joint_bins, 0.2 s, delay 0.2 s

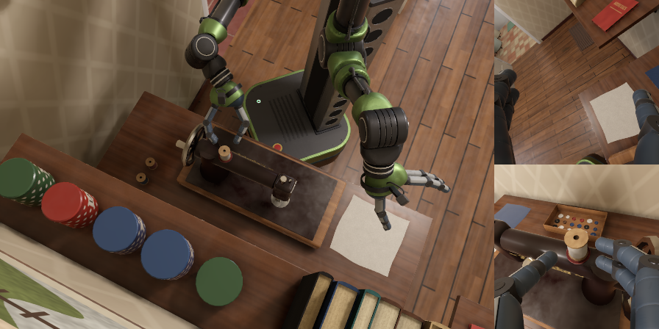R joints -45 16 74 64 -69 32, 430 320 288, 33 77 -54, 92 -39 0, 42, tips 0 -30 145, 12 29 147, -12 29 147. L joints 75 -4 130 -4 -90 94, 97 666 419, -56 56 -61, 81 25 -52, 126, tips 0 75 145, 12 -74 147, -12 -74 147. Torso joints 815. Camera 500 719 1271, -10 -30 -95, -94 33 -1

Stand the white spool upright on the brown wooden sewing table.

127 131 120 130 130 124 79 128 127 128 128 129 128 128 129 128 128 128 129 128 128 128 255 128 128 128 128 128 128 128 128 128 128
